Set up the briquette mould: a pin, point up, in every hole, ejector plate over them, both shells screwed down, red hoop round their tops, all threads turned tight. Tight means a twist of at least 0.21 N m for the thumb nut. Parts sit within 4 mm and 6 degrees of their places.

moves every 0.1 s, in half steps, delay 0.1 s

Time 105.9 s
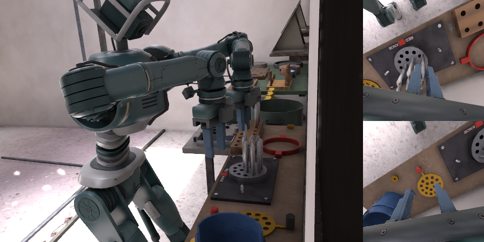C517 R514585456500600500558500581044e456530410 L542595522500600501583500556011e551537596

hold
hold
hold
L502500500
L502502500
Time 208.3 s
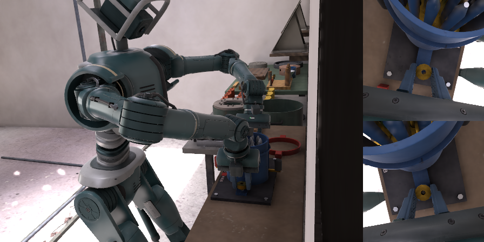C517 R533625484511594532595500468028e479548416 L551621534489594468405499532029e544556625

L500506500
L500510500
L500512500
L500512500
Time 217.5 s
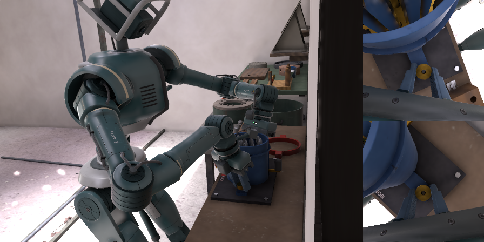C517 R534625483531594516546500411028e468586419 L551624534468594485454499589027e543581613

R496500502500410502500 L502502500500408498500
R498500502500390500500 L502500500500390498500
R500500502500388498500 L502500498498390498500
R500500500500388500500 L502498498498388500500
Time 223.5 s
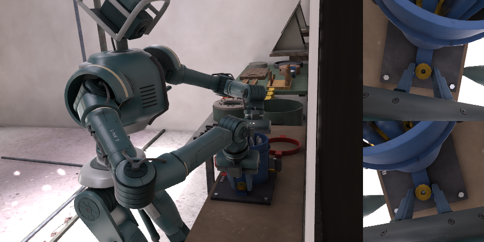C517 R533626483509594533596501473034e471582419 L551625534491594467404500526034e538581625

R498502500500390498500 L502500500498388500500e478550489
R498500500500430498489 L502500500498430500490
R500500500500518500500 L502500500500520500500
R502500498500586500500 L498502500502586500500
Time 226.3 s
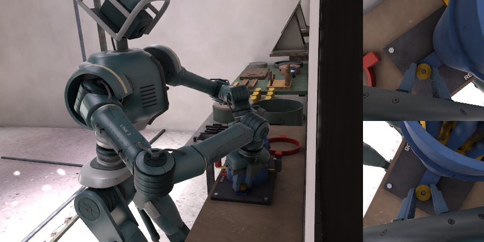C517 R533625483490594532595500530029e478580422 L551625534510594467405500470029e535586626

R502500498502612500494 L498504502502612500494
R502500498502612502500 L498504502502612500500
R500500498502610502500 L498504502502612500500
R500500498502610502500 L498504502502612500500
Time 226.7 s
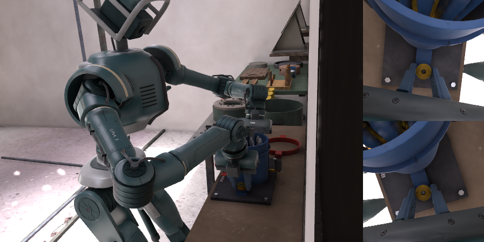C517 R534626483521594527579499439029e468583418 L551624534479594473421500561029e541581619

R500500498502584502510 L498504502502584500510
R498500500502500502505 L500504502502498500505
R498500502500422502500 L500502500500422500500
R500500502500392500500 L502500500500394498500
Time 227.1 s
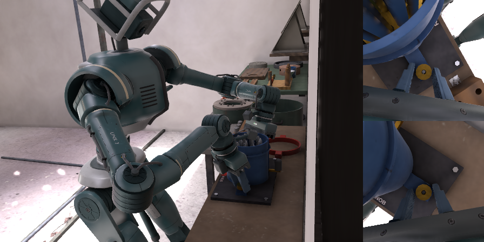C517 R534626483527594520560500420034e468583418 L551625535472594480440499580034e541581618

R498500502500388500500 L504500498500388498500
R498500500500388500500 L502500498498388500500
R498500500500388500500 L502498500498388500500e477520523
R498500500500388498500 L502498500498388500500
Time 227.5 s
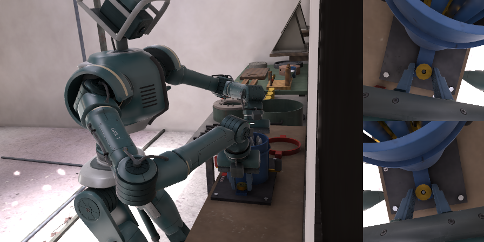C517 R533626483506594534598501481034e472581419 L551625534493594466402500518034e537583625

R498500500500394498490 L502498500498394500490
R500500500500464500500 L502500498500464500500
R502500500500554500500 L500502498502554500500
R502500500500602500500 L498502500502602500500
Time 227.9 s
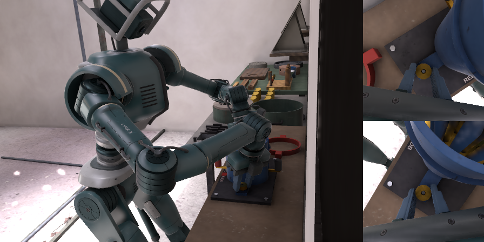C517 R533626484487594532594501535029e478579422 L551625534512594468406500465029e535585626

R502500498500612500500 L498502500500612502500
R502500498500612500494 L498504500500610502494
R502500498500610502500e468518491 L498504502502612500500
R500500498502610502500e478540509 L498504502502612500500
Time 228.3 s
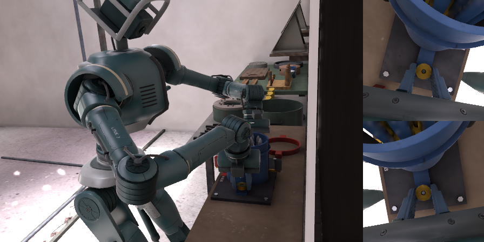C517 R534626484516594530589500454029e469582418 L551624534484594469411499546029e540582621

R500500498502612502500 L498504502502612500500
R500500498502570500510 L498504502500570500510
R498500500500480500505 L500504500500480500505
R498500502500414502500 L500500500500412500500
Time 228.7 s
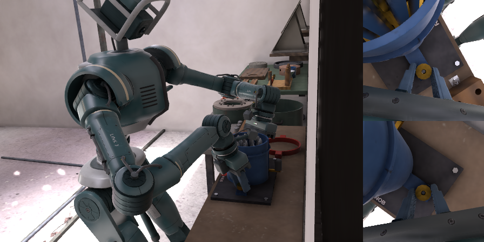C517 R534626483530594516549500413039e468587419 L551625534469594483451500587039e542581616

R500500502500392502500e510482496 L502498500500392498500
R498500502500388500500 L504500498500388498500
R498500502500388498500 L504500498498388500500
R498500500500386498500 L502498500498388500500
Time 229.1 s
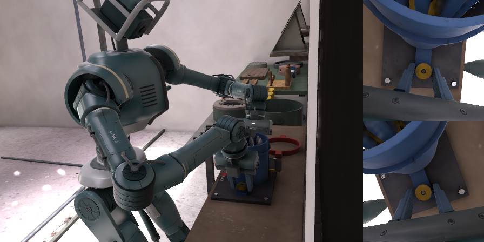C517 R533626484512594532593501464034e470584419 L551625534488594468406500535034e538582624

R498500500500388500500 L502498500498388500500
R498500500500404500490 L502498500498402500490
R498500500500484500500 L500500500500484502500
R500500500500566498500 L498502500502568502500
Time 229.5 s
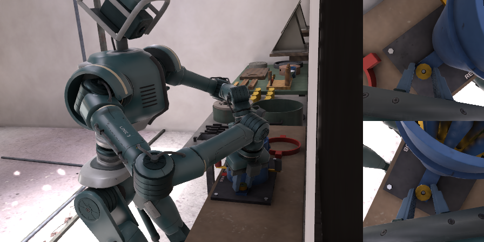C517 R533626483484594531590501544029e480581424 L551625534515594469410500456030e535585626

R502500500500604498500 L498502500502604500500
R502500498500612500494 L498502500500612500500
R502500498502612502500 L498504500500610500494
R502500498502612502500 L498504502502612500500
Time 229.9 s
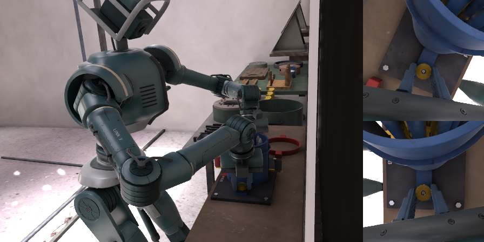C517 R534626484510594532595500470029e470583419 L551625534489594467405500531029e539581624

R500500498502612502500 L498504502502612500500
R500500498502612502510 L498504502502612500510
R500498500502552500505 L498504502502552500505
R498498500500462500500 L500500498500462500500
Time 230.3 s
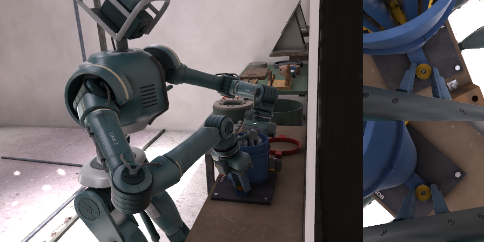C517 R534626483531594516545500411034e468587420 L551625534469594485455500589035e543579614

R498500500498406500500 L502500500500404498500
R498500502500390500500 L502500500500390498500
R498500502500388500500 L504498498498390500500
R498500502500388500500e539494516 L504498498498388500500e475516531
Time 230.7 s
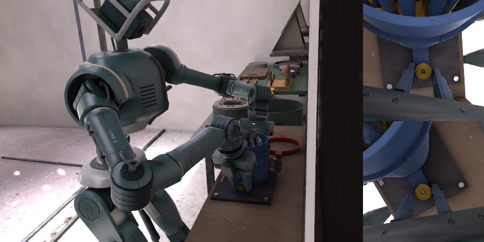C517 R533626483514594531591500459034e470582418 L551625534486594469409500541034e538581625

R498500500500388500500 L502500500498388500500e475534515
R498500500500386498500 L502500500498386500500e480544493
R498500500500400498500 L502498500500400500500
R500500500500446500500 L502498500500444500500
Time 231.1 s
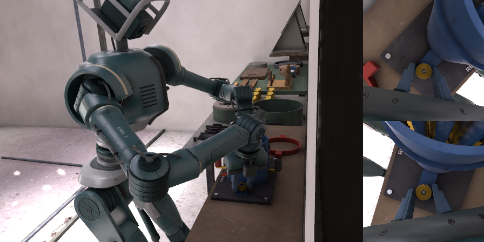C517 R533626483489594533595500532034e479581423 L551625534511594467405500468034e534587626

R500502500498484500500
hold
hold
R500500500500548500490 L500502500500548500490
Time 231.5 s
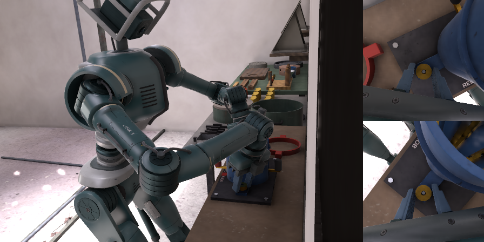C517 R533626483481594528584501554034e483580425 L552625534519594471416500446034e534589624

R502500500502596500500 L498502500500596502500
R502498500502610500500 L496500500500610502500
R502498498500610500500 L498500498500610500500
R502498498500610500500 L498500500500610500500
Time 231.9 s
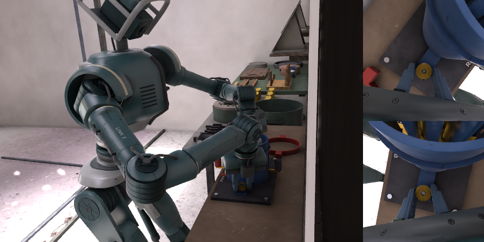C517 R533626484503594534600500490028e472582419 L551625534496594466400499510030e537584625

R500498498502612500495 L498500502500612500500
R502498500502612500500 L498502502500612500500
R500498500502610502510 L498502502500610500505
R500498500502552500507 L498500502500554500500
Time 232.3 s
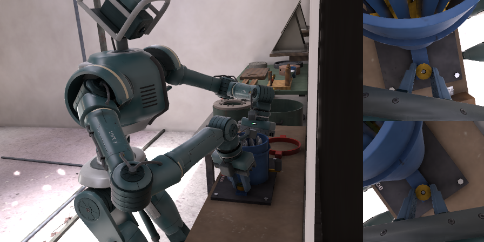C517 R534626483528594519558499419028e468586419 L551625534471594480441499581029e543581614

R498500500502462500500 L500500500500462498500
R498500500500406500500 L502500500500404498500
R500500502498390500500 L502500498500390498500e470516551
R500500502498388500500 L502500498500390498500
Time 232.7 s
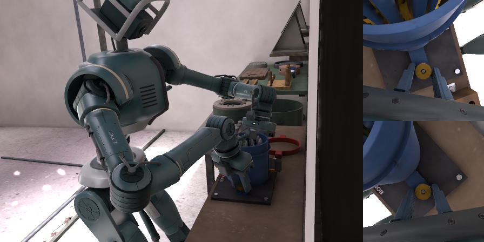C517 R533626483523594525574500432034e468584418 L551625535476594475426499567034e540582619

R498500502500388500500 L502500498498388500500
R496502500500388500500 L502498500498388500500
R498500500500388498500 L502498500498388500500
R498500500500416498490 L504498500498416500490
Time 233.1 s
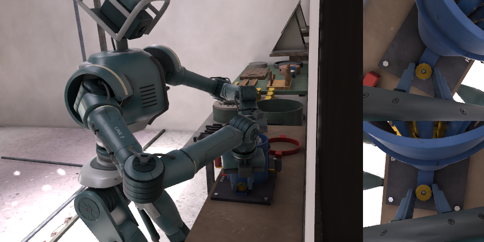C517 R533626483496594534599501511034e476581421 L551625534504594466401500489034e535586626

R500500500500502500500 L500500498500502500500
R502500500500578500500 L500502500502578500500
R502500498500608500500 L498502500502606502500
R502500498500614500500 L498502500502612502494
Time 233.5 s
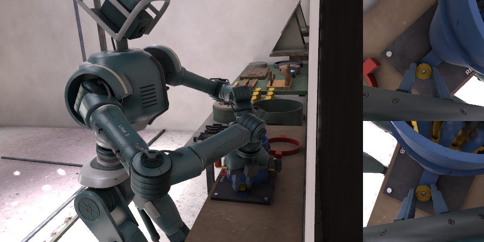C517 R533626484497594534600500508028e474581420 L551625534502594466400500492029e536584626

R502500498500614502495e459516486 L498502500500612500500
R500500496502612502500 L498502502500612500500
R500500496502612500500 L498504502500612500500
R500500498502606502510 L498502502502606500510
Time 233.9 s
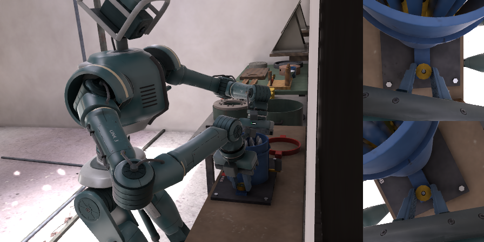C517 R534626483524594524571500430028e468585418 L551625534475594476429500571029e542581617

R498500498502536502506 L498502502502534500505
R498500500500446500500 L500502498500446500500
R500498502500398500500 L502500500498398498500
R500500502500388500500 L504498500498388498500
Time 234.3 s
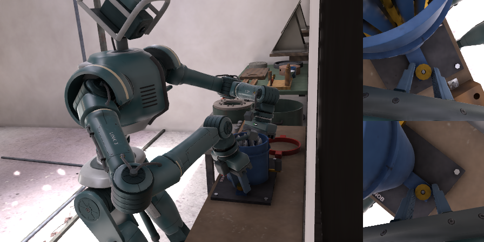C517 R534626483524594523569500428034e468583418 L551625534474594477431499572034e540582620

R498500502500388498500 L502500498500388500500
R496500502500388498500 L502500498500388500500
R498500500498388498500 L502498500498388500500e480522511
R498500500498388498500 L502498500498388500500
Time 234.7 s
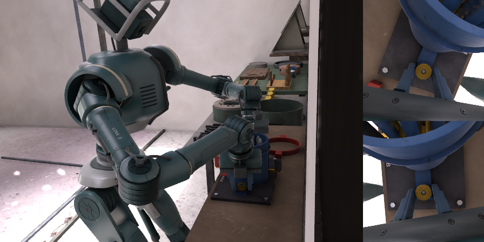C517 R533626483498594534600500504034e476580421 L551625534501594466400500495034e535585626

R498500500500430500490 L502500500498430500490
R500500500500520500500 L500500498500520500500
R502502498500586500500 L498500500502586500500
R502500498500608500500 L498502500502608500500
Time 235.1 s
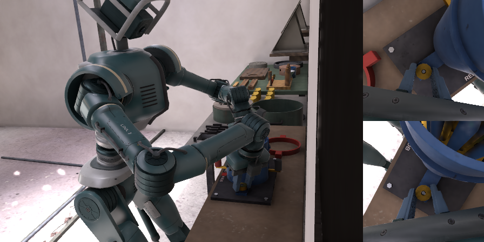C517 R533626484489594532594500533029e479580422 L551625534511594467406499467029e535586626

R502500498500614500500 L498502500502612500494
R502500498502614500495 L498502502502614500500
R500500498502612500500e472528499 L498502502500612500500
R500500498502614502500e485546517 L498502502500612500500
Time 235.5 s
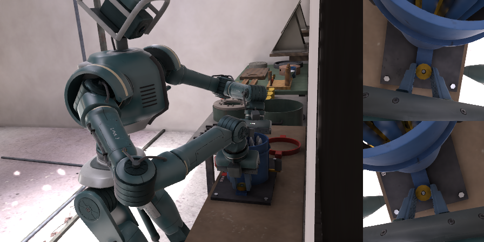C517 R534626484520594528582500443028e468584418 L551625534480594472418500557029e540582620

R500500498502598502510 L498502502502596500510
R498500500502518500506 L500502502502518500505
R498500500500434500500 L500502500500432500500
R500498500500396500500 L502500500498394498500
